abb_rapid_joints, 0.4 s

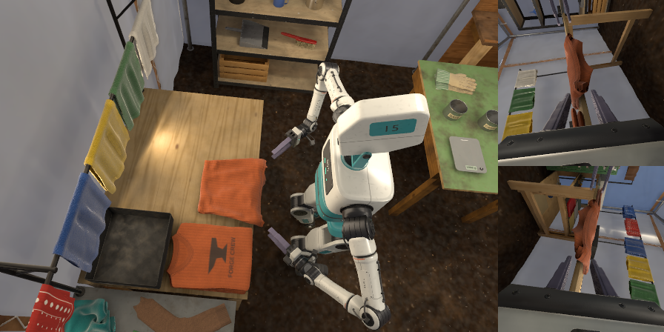R joints 47 80 -129 109 -120 -60 -107, 308 -251 805, 71 69 -14, 10 10 99, 46. L joints -36 60 -26 114 -158 -28 -85, 319 167 803, 69 -71 -14, -10 10 -99, 50. Torso joints 350. Base. Camera 487 595 2304, -3 -46 -89, -100 -5 6
T_ROB_R: MoveAbsJ [47.3,79.9,-128.7,108.5,-119.8,-60.4,-107.1], vmax, fine, tool0;
T_ROB_R: g_MoveTo 45.7;
T_ROB_L: MoveAbsJ [-36.2,59.5,-25.6,114.4,-158.2,-28.3,-85.3], vmax, fine, tool0;
T_ROB_L: g_MoveTo 49.6;
Set_torso [350.3];
Set_base [0.0,0.0,0.0];

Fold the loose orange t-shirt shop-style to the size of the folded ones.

T_ROB_R: MoveAbsJ [43.7,74.9,-124.3,105.7,-117.0,-61.3,-108.6], vmax, fine, tool0;
T_ROB_L: MoveAbsJ [-24.9,58.0,-36.5,110.1,-152.8,-29.8,-90.1], vmax, fine, tool0;
